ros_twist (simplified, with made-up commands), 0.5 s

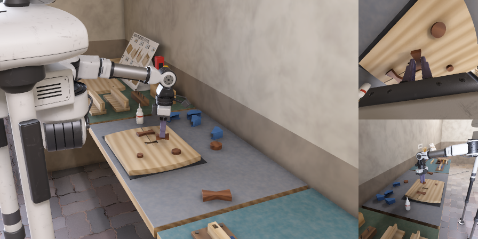R 714 235 925, -5 2 -100, -60 -80 1, 15. Base. Camera -74 -875 1535, 57 73 -38, 79 -61 2

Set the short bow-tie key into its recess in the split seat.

twist: {linear: {x: -0.037, y: 0.071, z: -0.030}, angular: {x: 0.04, y: 0.03, z: 0.51}}
gripper: {position: 0.007}
cmd_vel: {linear: {x: 0.000, y: 0.000}, angular: {z: 0.000}}
